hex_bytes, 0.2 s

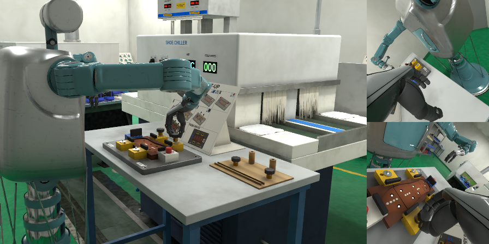R -26 356 1326, 1 100 -1, -75 1 66, 23, tips 15 28 123, 24 67 125, 6 65 124. L -432 289 1634, 0 100 0, -40 0 92, 64, tips 15 -7 124, 21 -87 126, 4 -86 125. Base. Camera 442, 0 23 97, 100 -1 0

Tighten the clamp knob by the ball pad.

8087FA7FE7F8800C40E9D80080080080080080080080080080080080080080080053C800800800800800800800800800800800800
